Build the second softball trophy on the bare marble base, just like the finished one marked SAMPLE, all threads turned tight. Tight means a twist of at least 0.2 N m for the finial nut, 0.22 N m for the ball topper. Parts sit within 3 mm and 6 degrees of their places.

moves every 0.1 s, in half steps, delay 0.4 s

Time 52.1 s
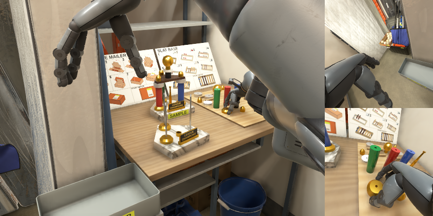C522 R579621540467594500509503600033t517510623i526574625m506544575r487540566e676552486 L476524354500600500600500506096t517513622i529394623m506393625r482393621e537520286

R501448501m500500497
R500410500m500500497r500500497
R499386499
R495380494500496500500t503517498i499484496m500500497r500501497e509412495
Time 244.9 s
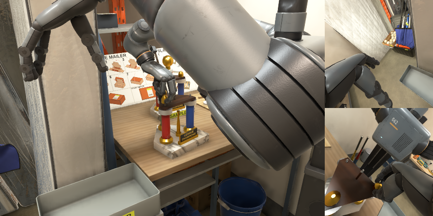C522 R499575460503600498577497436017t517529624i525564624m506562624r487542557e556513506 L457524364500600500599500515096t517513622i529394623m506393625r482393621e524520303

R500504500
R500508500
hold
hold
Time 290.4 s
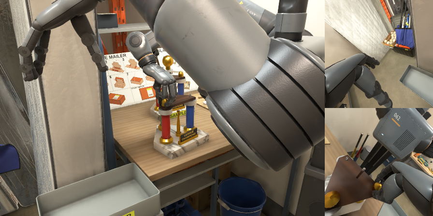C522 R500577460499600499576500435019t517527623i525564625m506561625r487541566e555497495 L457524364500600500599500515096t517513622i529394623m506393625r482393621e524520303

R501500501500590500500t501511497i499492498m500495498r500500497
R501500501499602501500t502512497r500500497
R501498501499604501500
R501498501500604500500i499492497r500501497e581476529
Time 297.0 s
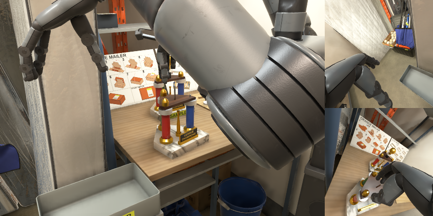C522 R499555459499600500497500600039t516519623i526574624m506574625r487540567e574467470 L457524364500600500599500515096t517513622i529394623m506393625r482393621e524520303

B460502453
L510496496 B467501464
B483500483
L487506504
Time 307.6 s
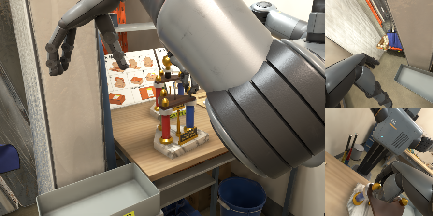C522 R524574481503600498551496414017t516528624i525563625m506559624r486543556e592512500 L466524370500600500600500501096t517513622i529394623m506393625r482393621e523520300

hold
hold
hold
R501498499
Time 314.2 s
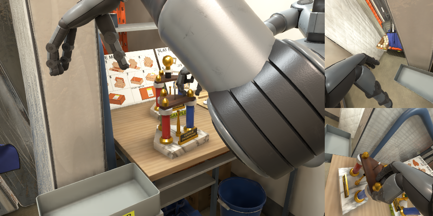C522 R525576481500600501400499507032t517523624i526571625m506571625r487540567e633511506 L466524370500600500600500501096t517513622i529394623m506393625r482393621e523520300

R501502499500412500500
R501502501500404500500
R500500500499398499500
R499500499500396497500
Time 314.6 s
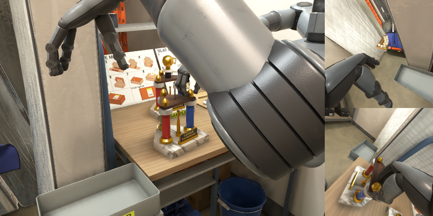C522 R524576482499600501413500450032t517523624i526571625m506571625r487540567e633513507 L466524370500600500600500501096t517513622i529394623m506393625r482393621e523520300

R500500500501396499500e401524490
R500502500501396499500e403506481
R500500500501408499500e416494477
R501500501501428499500
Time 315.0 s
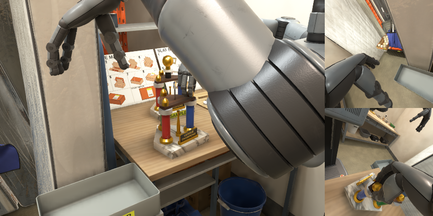C522 R524576482498600500467499406032t517523624i526571625m506571625r487540567e620525511 L466524370500600500600500501096t517513622i529394623m506393625r482393621e523520300

R501500501503456497500
R501500501503480497500
hold
hold
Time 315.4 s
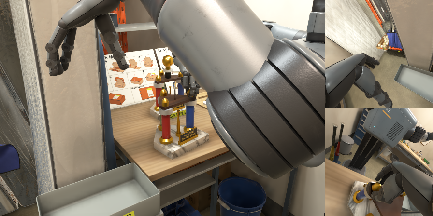C522 R524576481498600498537499407032t517523624i526571625m506571625r487540567e601528508 L466524370500600500600500501096t517513622i529394623m506393625r482393621e523520300

Rt500502500i500498500m500499500
Rt500506500i499494500m500495500
Rm500495500
Rt500506500i499494500m500495500
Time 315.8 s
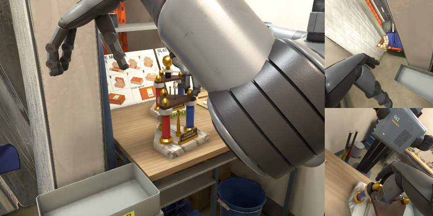C522 R525576482500600499549499413032t517523624i526571625m506571625r487540567e596528506 L466524370500600500600500501096t517513622i529394623m506393625r482393621e523520300

Rt500505500i499494500m500495500
Rt500500499i500498500m500495500
Rt500503499i500497499m500499499
Rt501509497i500495498m500498498r500500499
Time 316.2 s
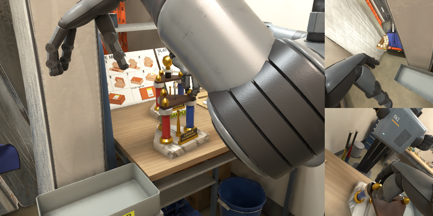C522 R524577482500600499549500413022t517528624i525566625m506566625r487540567e596528506 L466524370500600500600500501096t517513622i529394623m506393625r482393621e523520300

Rt501515497i499493498m500496498r500500497
Rt501516496i499492498m500494498
Rr500500497
R501500499501514501500t502513496r500500497
R500502497501538501500r500500497e532494511
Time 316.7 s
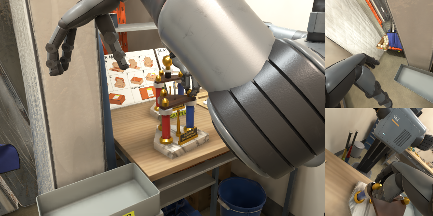C522 R525577481500600499549500413019t517529624i525564625m506564624r487540566e596528506 L466524370500600500600500501096t517513622i529394623m506393625r482393621e523520300

R501502499499566501500r500500497
R501500499499588501500e578486520
R501500499500600500500t502514496r500501497
R500502500500604500500
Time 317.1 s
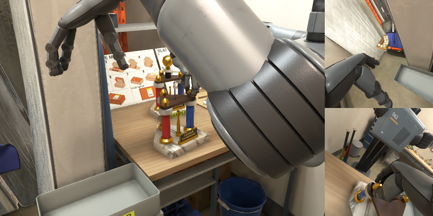C522 R525577482499600500542500409017t516530624i525564625m506563624r487540562e597528506 L466524370500600500600500501096t517513622i529394623m506393625r482393621e523520300

R500502500499606501500e595468502
R500502500500606503500r500501498
R500502500501600501500e569450486
R499502501500588500500
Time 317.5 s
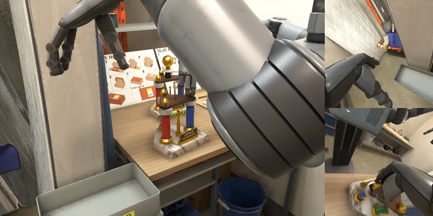C522 R525577482499600501477500403017t517530623i525564625m506563624r487541559e612525510 L466524370500600500600500501096t517513622i529394623m506393625r482393621e523520300

R499502501499580501500e533458483
R499502501500578500500
R500500500500578500500e510504499
R500500500501582501500e502532511
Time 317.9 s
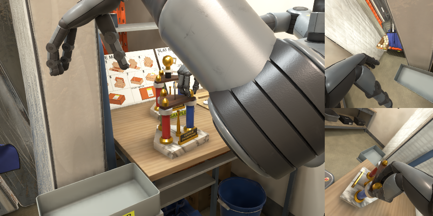C522 R525577481499600501416500445017t517530623i525564625m506563624r487542557e630517509 L466524370500600500600500501096t517513622i529394623m506393625r482393621e523520300

R499500501501590501500
R499500501500598500500
R497500500500604500500
R499500501500606500500e405492498
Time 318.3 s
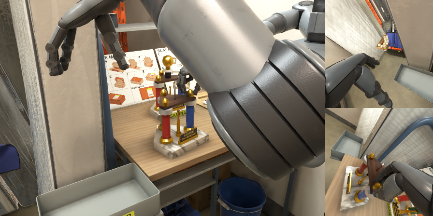C522 R525577481500600501400500500017t517530623i525564625m506563625r487542556e635512507 L466524370500600500600500501096t517513622i529394623m506393625r482393621e523520300

R499500501500606500500
R499500501500606500500e393476476
R499500501500606500500
R500500503501602499500e410462458
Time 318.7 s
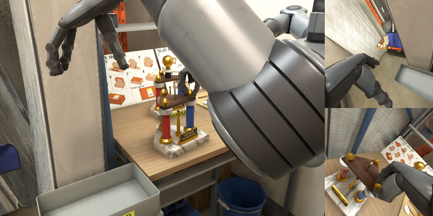C522 R524577481500600500426499567017t517530623i525564625m506563625r487542556e625516509 L466524370500600500600500501096t517513622i529394623m506393625r482393621e523520300

R500500503500584497500e431438449
R501500501500562500500e454436450
R501500501500532500500
hold
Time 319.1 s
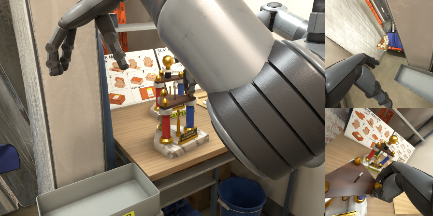C522 R524577481499600500486500599017t517530623i525564625m506563624r487542556e603513505 L466524370500600500600500501096t517513622i529394623m506393625r482393621e523520300

hold
hold
Rt501510498i500494498m500497499
R501500501500494500500t500503500i500498500m500499500
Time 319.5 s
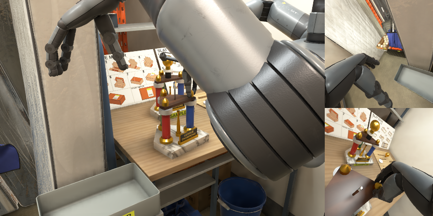C522 R524577481499600501532499595017t517530623i525564625m506563624r487542556e593502496 L466524370500600500600500501096t517513622i529394623m506393625r482393621e523520300

R501500501500486500500t500499500i500501500m500501500
R503500500499478501500t500499500i500502500m500502500
R500500500499464499500t500499500i500502500m500502500
R500500500500448500500t500498500i500503500m500503500e536494513
R501500501500428500500t500495500i501506500m500506500r500499502
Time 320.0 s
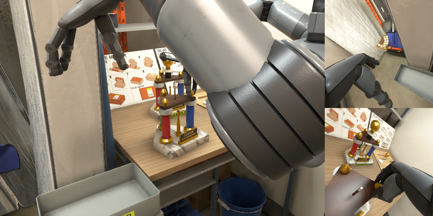C522 R524577481500600501531499595018t517529624i525564625m506563625r487542556e593502496 L466524370500600500600500501096t517513622i529394623m506393625r482393621e523520300

R503500500500408500500t500494500r500499505
R503500500500398500500t500497500i500503500r500500506e597510528
R503500500499396501500r500499506
R501500499499398501500r500499505
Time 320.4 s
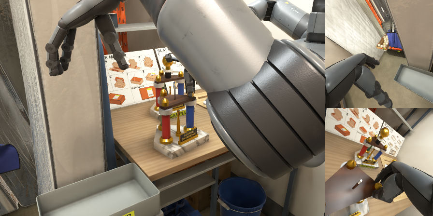C522 R524577481500600501504499600023t517527624i525567625m506566625r487542556e598501498 L466524370500600500600500501096t517513622i529394623m506393625r482393621e523520300

R501500499500398500500r500499504e590518509
R500500500500400500500
R500498500499402501500e550494492
R500500503499412501500
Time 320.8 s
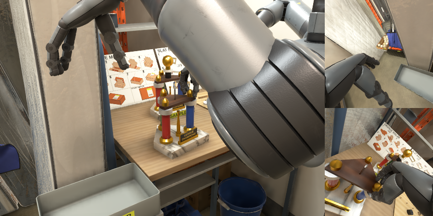C522 R524577481500600501437499578032t517522624i526571625m506571625r487541562e617504504 L466524370500600500600500501096t517513622i529394623m506393625r482393621e523520300

R497498503499424501500
R498500504499432499500
R499498501500428500500e487540518
R500498500500424500500e480570529
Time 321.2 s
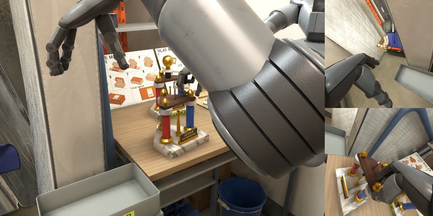C522 R525577481500600502401500514032t517522624i526571625m506571625r487540566e632505505 L466524370500600500600500501096t517513622i529394623m506393625r482393621e523520300

R503500500500416500500
R501500501500406500500
R499500499499400499500
R499500499500396497500e412534502
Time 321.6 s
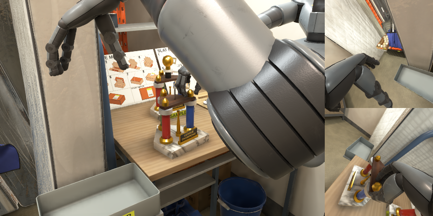C522 R524577481499600501408499460032t517522624i526571625m506571625r487540566e632508506 L466524370500600500600500501096t517513622i529394623m506393625r482393621e523520300

R500500500501396499500
R500500500501396499500
R500502500501404499500e412516481
R499502501501424499500e430494477
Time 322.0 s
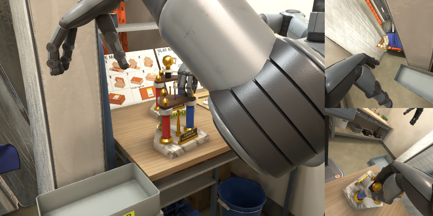C522 R525577482498600501445499416032t517522624i526571625m506571625r487540566e621520510 L466524370500600500600500501096t517513622i529394623m506393625r482393621e523520300

R501500501503446497500
R501500501503474497500
hold
R501500501
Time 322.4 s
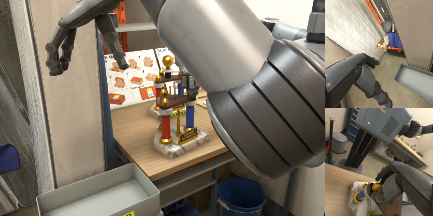C522 R524577481498600499526499404032t517522624i526571625m506571625r487540566e602526508 L466524370500600500600500501096t517513622i529394623m506393625r482393621e523520300

R501500501501500501500
hold
hold
Rt500506500i499493500m500495500
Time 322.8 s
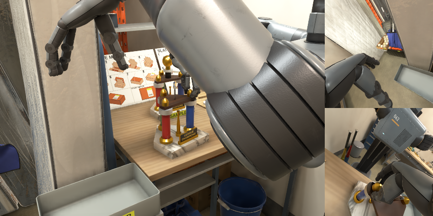C522 R524577481499600499549499413032t517522624i526571625m506571625r487540566e596525505 L466524370500600500600500501096t517513622i529394623m506393625r482393621e523520300

Rt500507500
Ri499492500m500495500
Rt500506500i499492500m500495500
Rt500501499i500497499m500495500
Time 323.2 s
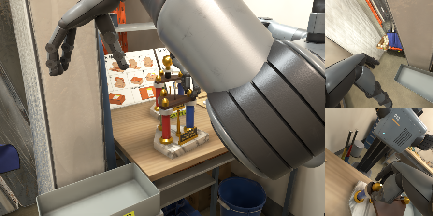C522 R524577481499600500549500413032t517522624i526571625m506571625r487540566e596525505 L466524370500600500600500501096t517513622i529394623m506393625r482393621e523520300

Rm500494500
Rt501507498i499493498m500498499
Rt501512497i499490498m500497498r500500498
Rt502516496i499489497m500496497r500500497
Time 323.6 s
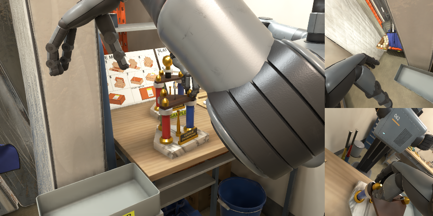C522 R525577481499600500549500413019t516528624i525564626m506564625r487540566e596525505 L466524370500600500600500501096t517513622i529394623m506393625r482393621e523520300

Rt501512497i499491497m500496498
R499498499500508500500r500500497
R499498499500530500500i499491498r500500497
R500500500500556500500t502513497e543490514
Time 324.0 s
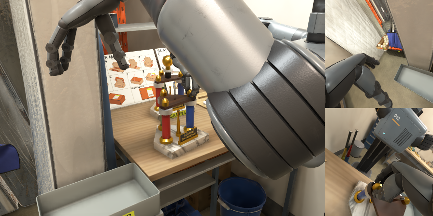C522 R525577481499600500549500413018t516529624i525563626m506563625r487540565e596525505 L466524370500600500600500501096t517513622i529394623m506393625r482393621e523520300

R500500500500582500500t502514497i499489497m500495498r500500497
R500500500500600500500t502515496e587478518
R499500499499606501500r500501497
R500500500499606501500e592466502
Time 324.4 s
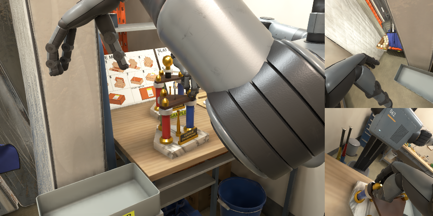C522 R525577481499600500535500406017t516529624i525563626m506563624r487540561e598525506 L466524370500600500600500501096t517513622i529394623m506393625r482393621e523520300

R500500500501606501500r500501498
R499500501501600501500e573450485
R499500501500584503500e549438476
R499500501499574501500r500501499e525424468
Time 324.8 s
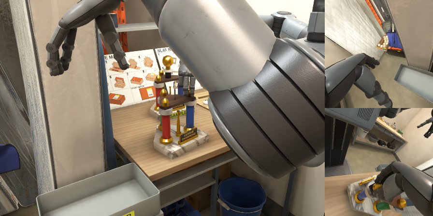C522 R525577481499600500473500404017t516529624i525563626m506563624r487541559e615520509 L466524370500600500600500501096t517513622i529394623m506393625r482393621e523520300

R500500503500570500500e514430468
R500500503500566500500
R500500503500566500500
R501500501500568500500
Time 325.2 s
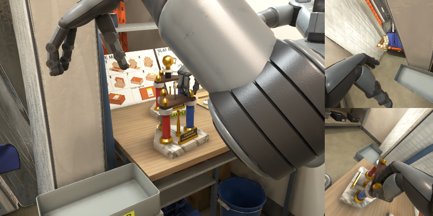C522 R525577481499600501416500446017t516530624i525563626m506563624r487542557e630509506 L466524370500600500600500501096t517513622i529394623m506393625r482393621e523520300

R500500500501580501500
R499500501501592501500e462496500
R499500501500600500500
R500500503500604500500e417476487
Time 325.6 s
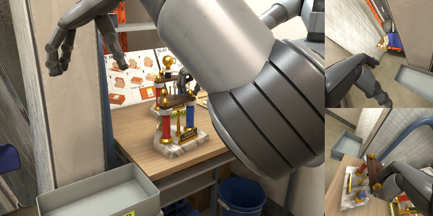C522 R524577481500600501400500499017t516530624i525563626m506563625r486542556e632499502 L466524370500600500600500501096t517513622i529394623m506393625r482393621e523520300

R500500503500606500500
R500500503500606500500e398474469
R501500501501606499500
R501500501501604499500
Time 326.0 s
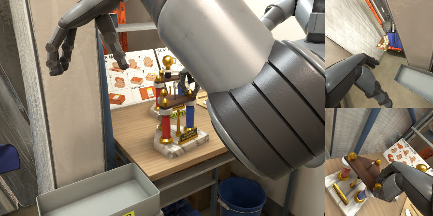C522 R524577481499600500422499563017t516530624i525563626m506563624r486542556e625498502 L466524370500600500600500501096t517513622i529394623m506393625r482393621e523520300

R501500501500588500500e429500467
R501500501500568500500
R503498500500540500500
Rt502513497
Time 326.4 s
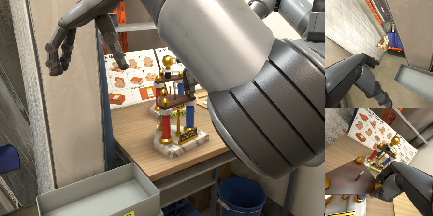C522 R524577481499600500490500600017t516530624i525563626m506563624r486542556e604493496 L466524370500600500600500501096t517513622i529394623m506393625r482393621e523520300

Rt502511497i499490497m500496498
Rt502513497
Rt502512497i499491497
Rt500505499i500496499m500498499
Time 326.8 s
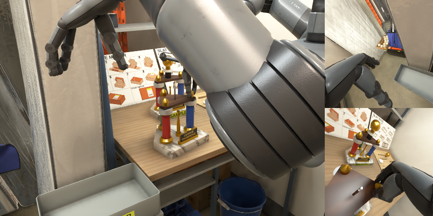C522 R524577481499600500532500595017t516530624i525563626m506563624r486542556e592494491 L466524370500600500600500501096t517513622i529394623m506393625r482393621e523520300

R501498499500496500500t500499500i500501500m500501500
R501498499500488500500t500499500i500501500
R501500499500478500500t500498500i500501500m500502500
R503500500500466500500t500498500i500502500m500502500
R501500501500452500500t500496500i500504500m500505500r500500501
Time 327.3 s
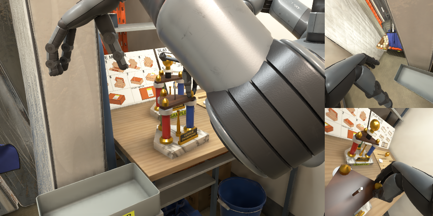C522 R524577481499600500533500595017t517529624i525563626m506563624r486542556e592494491 L466524370500600500600500501096t517513622i529394623m506393625r482393621e523520300

R500500500500430500500t500495500i501508499m500506500r500499505e553496522
R500500500500410500500t500497500i501505499m500504500
R503498500500400500500i500502499r500499505
R503500500499398501500r500499505e601520532
